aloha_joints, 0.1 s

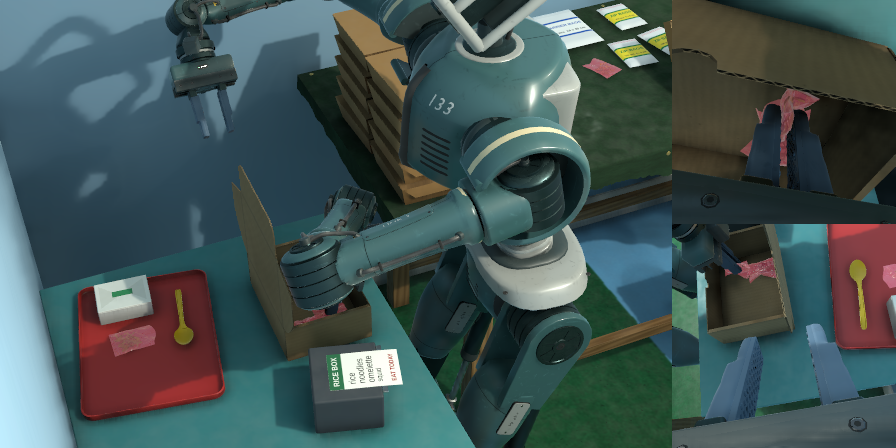R joints 78 73 -77 97 -49 79 -77, 423 -269 274, -8 71 -70, 99 13 1, 34. L joints 78 4 -117 115 54 -79 128, 289 -16 44, 24 3 -97, -13 99 0, 7. Torso joints 450. Base. Camera 544 1316 1349, -15 -75 -64, -97 23 -4
[1.364, 0.075, -2.046, 2.005, 0.948, -1.381, 2.232, 0.06, 1.365, 1.275, -1.339, 1.700, -0.858, 1.388, -1.341, 0.31, 0.450, 0.000, 0.000, 0.000]

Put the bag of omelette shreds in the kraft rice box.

[1.338, 0.073, -2.066, 1.975, 0.923, -1.362, 2.224, 0.27, 1.365, 1.275, -1.339, 1.700, -0.858, 1.387, -1.341, 0.31, 0.451, 0.000, 0.000, 0.000]
